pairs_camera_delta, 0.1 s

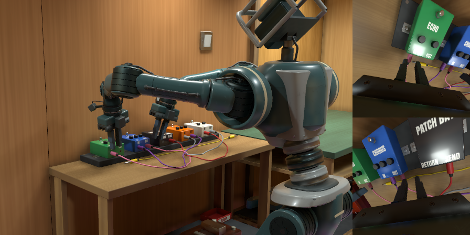R -73 73 1756, -28 96 7, 74 17 65, 20. L -218 97 1611, 3 93 37, 62 -31 72, 20. Base. Camera 465, 1 -98 -18

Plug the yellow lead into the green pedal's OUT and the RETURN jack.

R: position x=+33 y=-20 z=+28 rotation rx=+0.0 ry=+8.6 rz=-0.5 | L: position x=+6 y=-13 z=+1 rotation rx=-0.5 ry=-8.2 rz=-1.5 | base forward=+0 left=+0 turn_left=+0.0
